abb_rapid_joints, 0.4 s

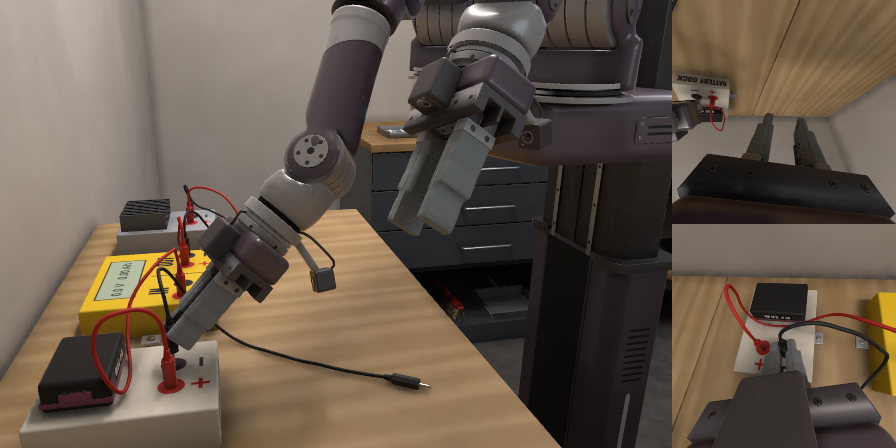R joints -53 65 28 51 86 -26 -57, 512 244 933, 69 18 -70, 27 -96 1, 11. L joints 39 -1 38 138 0 -36 -29, 312 391 1087, 50 40 -76, -26 91 31, 31. Torso joints 839. Base. Camera 467 794 1215, -20 -93 -30, -98 21 0
T_ROB_R: MoveAbsJ [-52.8,65.1,27.6,50.5,85.6,-26.2,-57.3], vmax, fine, tool0;
T_ROB_R: g_MoveTo 10.8;
T_ROB_L: MoveAbsJ [38.5,-0.7,38.1,138.4,0.2,-36.1,-28.9], vmax, fine, tool0;
T_ROB_L: g_MoveTo 30.8;
Set_torso [838.7];
Set_base [0.0,0.0,0.0];

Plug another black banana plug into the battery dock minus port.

T_ROB_R: MoveAbsJ [-52.8,66.9,27.5,49.1,84.9,-26.2,-56.6], vmax, fine, tool0;
T_ROB_R: g_MoveTo 0.3;
T_ROB_L: MoveAbsJ [38.5,-0.6,38.1,138.3,0.2,-36.1,-28.9], vmax, fine, tool0;
Set_base [-0.1,0.1,0.0];
